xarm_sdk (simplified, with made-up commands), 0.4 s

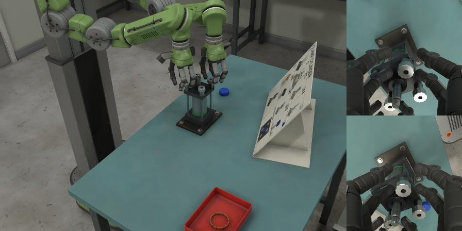R 529 -45 189, 0 0 -100, -90 44 0, 29, tips 19 -23 146, 18 22 147, -18 24 147, -18 -24 147. L 607 48 189, 1 0 -100, 89 -45 0, 34, tips 18 25 147, 18 -25 147, -18 -26 147, -18 25 147. Base. Camera 1225 -983 935, -50 62 -61, 80 59 -5
right.set_servo_cartesian([529.5, -44.7, 189.2, -179.8, -0.1, -116.4])
right.set_gripper_position(199)
right.move_thumb(18.9, -23.0, 146.3)
right.move_index(18.4, 22.4, 146.5)
right.move_middle(-18.4, 24.4, 147.3)
right.move_ring(-18.4, -24.3, 147.0)
left.set_servo_cartesian([606.8, 48.5, 189.3, 179.8, -0.3, 63.4])
left.set_gripper_position(231)
left.move_thumb(18.4, 25.2, 146.9)
left.move_index(18.4, -25.2, 146.8)
left.move_middle(-18.4, -25.6, 146.8)
left.move_ring(-18.4, 25.5, 146.7)
base.move(0.0, 0.0, 0.0)

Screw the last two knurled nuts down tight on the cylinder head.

right.set_servo_cartesian([534.6, -45.1, 187.8, -180.1, -0.1, -107.4])
right.set_gripper_position(0)
right.move_thumb(18.4, -3.4, 139.7)
right.move_index(18.4, -4.3, 136.0)
right.move_middle(-18.4, -4.8, 135.9)
right.move_ring(-18.4, 3.2, 136.0)
left.set_servo_cartesian([606.8, 50.3, 188.3, 180.0, 0.0, 72.6])
left.move_thumb(18.4, 24.9, 147.0)
left.move_index(18.4, -25.5, 146.8)
left.move_middle(-18.4, -25.9, 146.7)
left.move_ring(-18.4, 26.1, 146.6)
base.move(0.5, 0.2, 0.0)
